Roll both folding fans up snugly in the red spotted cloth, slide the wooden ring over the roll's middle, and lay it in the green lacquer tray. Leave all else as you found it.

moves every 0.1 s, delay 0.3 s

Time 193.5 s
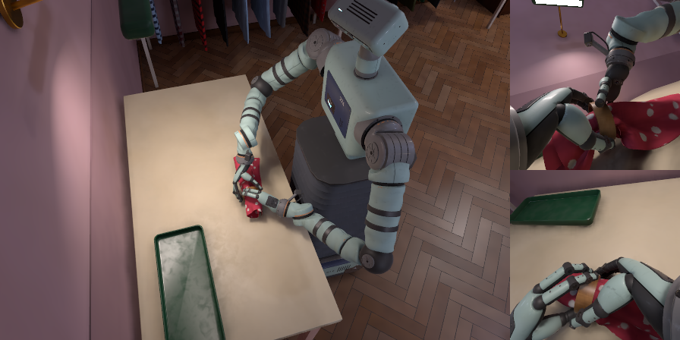C554 R496769419554558439420557483078t513494604i518585606m503584605e508733523 L498770417435558549568573504057t512495604i518425606m503426605e587736345

Rt500512500i500490499m500488500
Rt500510500i500491499m500490500
Rt500499500i500497500m501500500
Rt500505500m500499500
Rt500516500i500493501m500496500
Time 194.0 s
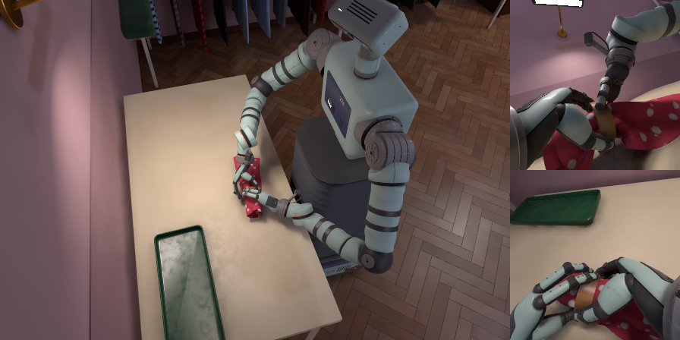C554 R496769419554558439420557483060t513503604i518575605m503575605e508733523 L498770417435558549568573504057t512495604i518425606m503426605e587736345

Rt501526498i499487500m500492500
Rt501528497i499484499m500490499
Rt502527497
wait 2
Lt500483499i500512500m501506500
Lt500497500i500502500m500501500
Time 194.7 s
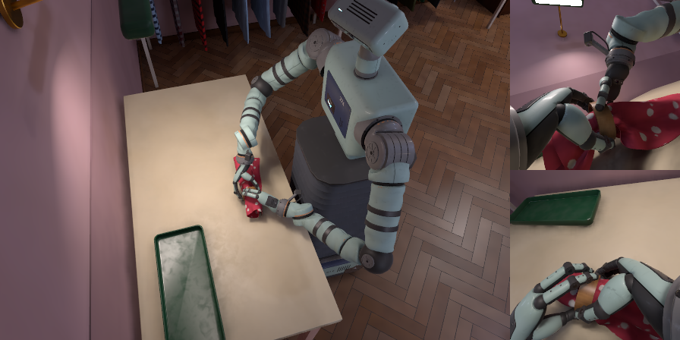C554 R496769419554558439420557483058t513504605i517574606m503575605e508733523 L498770417435558549568573504057t512495604i518425606m503425605e587736345

Lt500501500i500499500m500499500
Lt500501500i500498500m500499500
Lt500501500i500498500m500498500
Lt500502500i500498500m500497500
Lt501506500i500495500m500495500
Li500496500m500496500
Lt501503500i500499500
hold
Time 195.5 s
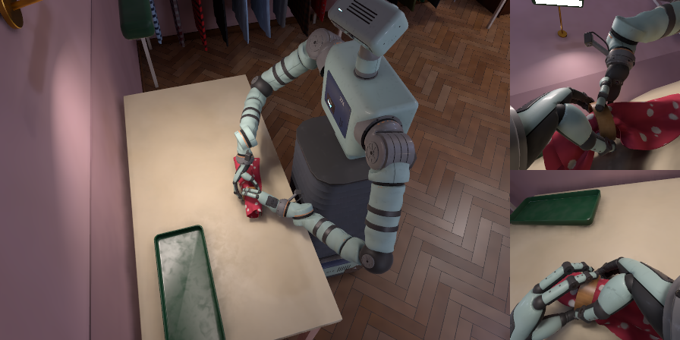C554 R496769419554558439420557483058t513504605i517574606m503575605e508733523 L498770417435558549568573504066t512500604i518421606m503422605e588736345

L501498498499499498500t500499500
L501497493498498492500
L501496489498497487500
L501495488497497485500
L502496490497497487500
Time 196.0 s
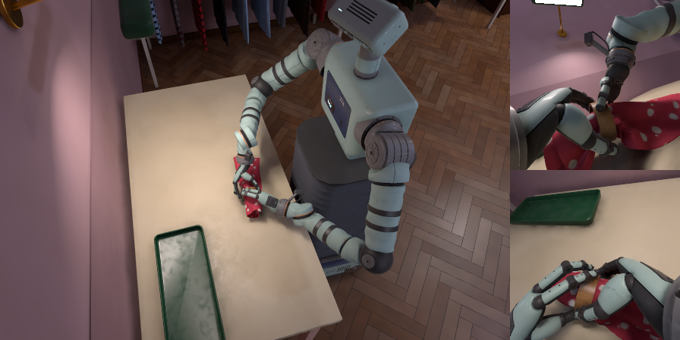C554 R496769419554558439420557483058t513504605i517574606m503575605e508733523 L498770416436560548571571504070t512502604i518420606m503419605e588735344

L502498495
hold
hold
hold
